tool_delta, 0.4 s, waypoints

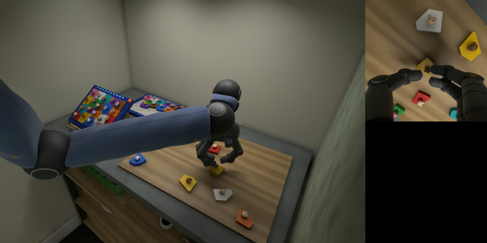R 130 515 550, 1 100 1, -100 1 -4, 14, tips 0 -19 159, 15 17 160, -15 17 160. Base. Camera 563, 1 54 84, 100 -2 0

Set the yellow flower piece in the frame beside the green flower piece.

R502502507500500500506t500497500i500503500m500503500 B500500500
